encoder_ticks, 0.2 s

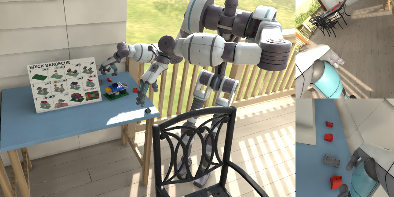R joints -17 20 49 114 10 -80 34, 232 -748 827, -10 -1 -99, 36 -93 -3, 26, tips 24 26 133, 25 90 135, 9 54 93. L joints 106 18 -99 102 -123 80 -90, 682 -127 1125, 0 0 -100, -100 0 0, 119, tips 21 13 152, 30 -130 154, 6 -130 154. Torso joints 552. Base. Camera 1585 393 1803, -72 -42 -56, -54 84 7
1858,2276,2602,3345,2158,1141,2437,26,24,26,133,25,90,135,9,54,93,3260,2252,925,3212,643,2958,1021,119,21,13,152,30,-130,154,6,-130,154,552,0,0,2048

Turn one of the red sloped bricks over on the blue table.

1913,2231,2573,3357,1973,1097,2562,26,24,26,133,25,90,135,9,54,93,3260,2252,926,3212,643,2959,1021,119,21,13,152,30,-130,154,6,-130,154,552,0,0,2048
